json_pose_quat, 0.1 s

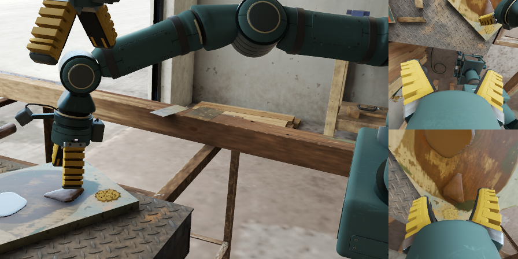R 676 187 865, 11 12 -99, 73 -68 0, 73. L 535 339 1131, 0 0 -100, 0 -100 0, 87. Camera 178 839 1254, 33 -88 -34, -93 -37 5
{"right": {"position": [0.676, 0.187, 0.865], "rotation": [0.031, -0.914, -0.399, -0.073], "gripper": 0.073}, "left": {"position": [0.535, 0.339, 1.131], "rotation": [0.000, 1.000, 0.000, 0.000], "gripper": 0.087}}

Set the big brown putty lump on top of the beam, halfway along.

{"right": {"position": [0.675, 0.187, 0.854], "gripper": 0.072}}
